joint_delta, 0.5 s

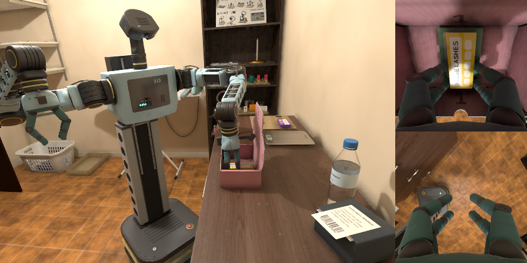R joints 115 105 -79 127 -76 114 -66, 302 -419 1053, 14 1 -99, 2 -100 0, 30, tips 18 -23 131, 19 23 131, -19 23 131, -19 -23 131. L joints 93 27 -106 87 -91 77 14, 517 107 831, 6 6 -100, 69 -72 0, 41, tips 19 29 130, 19 -29 131, -19 -28 130, -19 29 130. Torso joints 631. Base. Camera 1044 -452 1270, -75 56 -36, 62 78 -7

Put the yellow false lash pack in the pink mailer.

R500498500499500500501501t500499500i500500500m500500500r500500500 L499500499500499499501508t500504500i500496500m500495501r500505501 B500500500
